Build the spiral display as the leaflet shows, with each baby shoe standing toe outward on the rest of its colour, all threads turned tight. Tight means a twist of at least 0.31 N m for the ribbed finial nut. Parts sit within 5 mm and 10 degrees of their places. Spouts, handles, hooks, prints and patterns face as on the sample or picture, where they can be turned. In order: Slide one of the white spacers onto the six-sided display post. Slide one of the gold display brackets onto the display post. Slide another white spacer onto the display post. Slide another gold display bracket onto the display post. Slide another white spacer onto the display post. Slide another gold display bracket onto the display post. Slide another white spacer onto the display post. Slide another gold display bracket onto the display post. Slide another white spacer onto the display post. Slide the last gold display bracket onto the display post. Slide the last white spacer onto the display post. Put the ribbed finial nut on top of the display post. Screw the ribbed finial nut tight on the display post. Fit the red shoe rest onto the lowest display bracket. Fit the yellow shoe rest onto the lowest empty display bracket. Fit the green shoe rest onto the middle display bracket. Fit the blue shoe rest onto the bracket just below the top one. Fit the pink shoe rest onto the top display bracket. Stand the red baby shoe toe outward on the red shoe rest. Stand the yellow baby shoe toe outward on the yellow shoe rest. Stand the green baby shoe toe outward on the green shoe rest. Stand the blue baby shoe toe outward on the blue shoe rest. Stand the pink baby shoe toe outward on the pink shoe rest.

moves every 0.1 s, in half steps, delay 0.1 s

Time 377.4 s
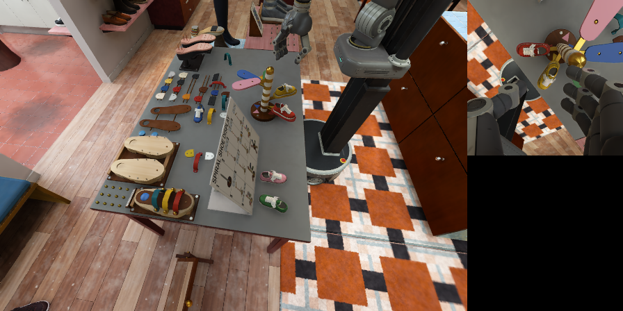C556 R564620469500600499427500569058t500458675i530540678m500540678r470540678e646510504

B500500514
B500500530
B500500545
R501502497 B500500556
R501502498 B500500563
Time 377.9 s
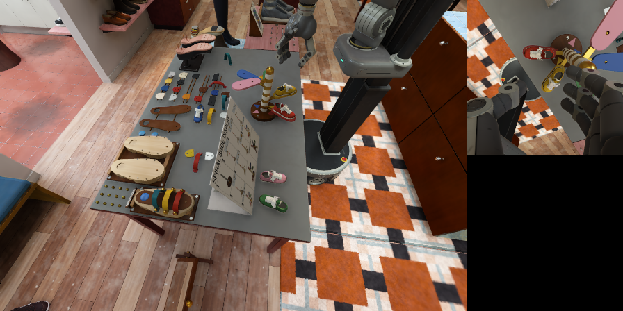C556 R570620454500600499419500559058t500458675i530540678m500540678r470540678e647510499

B500500568
B500500569
B500500567
B500500561
B500500551
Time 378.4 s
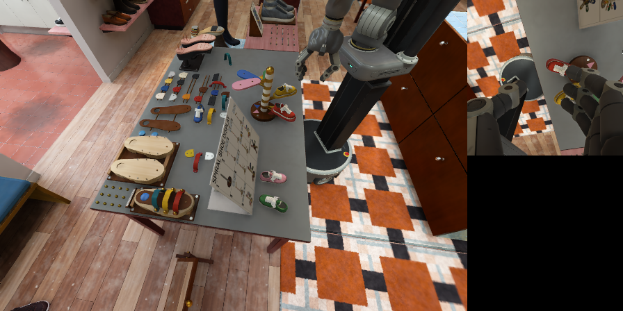C556 R586620430500600499408500538058t500458675i530540678m500540678r470540678e650510492

B500500539
B500500525
hold
R498502502 B508500501
B522500499
